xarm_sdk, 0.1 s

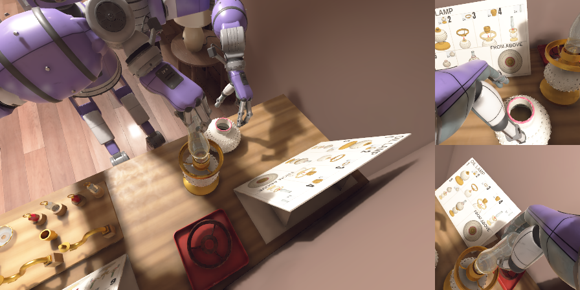R 546 78 309, 17 6 -98, 93 30 18, 29, tips 15 24 124, 23 67 125, 5 68 125, -10 43 56. L 488 266 144, 3 -42 -91, -100 -7 1, 94, tips 15 8 124, 24 -102 126, 7 -102 125, -10 -40 66. Camera 778 -81 672, -36 38 -85, 65 76 7
right.set_servo_cartesian([546.4, 77.5, 309.2, 169.5, -0.2, 108.1])
right.set_gripper_position(256)
right.move_thumb(15.0, 23.7, 123.9)
right.move_index(23.4, 67.3, 125.4)
right.move_middle(5.3, 68.0, 125.2)
right.move_ring(-10.4, 43.3, 56.0)
left.set_servo_cartesian([487.9, 266.2, 143.7, 179.7, -24.8, -85.7])
left.set_gripper_position(836)
left.move_thumb(15.0, 7.8, 123.8)
left.move_index(24.0, -101.6, 125.7)
left.move_middle(6.6, -101.6, 125.2)
left.move_ring(-9.7, -40.1, 65.8)

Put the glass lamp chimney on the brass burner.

right.set_servo_cartesian([544.4, 77.2, 305.3, 169.3, -0.1, 108.1])
right.set_gripper_position(125)
right.move_thumb(17.0, 48.5, 116.1)
right.move_index(21.8, 54.6, 122.0)
right.move_middle(5.2, 54.4, 120.2)
right.move_ring(-10.4, 43.5, 56.0)
left.move_thumb(15.0, 7.9, 123.8)
left.move_index(23.9, -100.8, 125.8)
left.move_middle(6.6, -101.8, 125.2)
left.move_ring(-9.8, -40.1, 65.8)
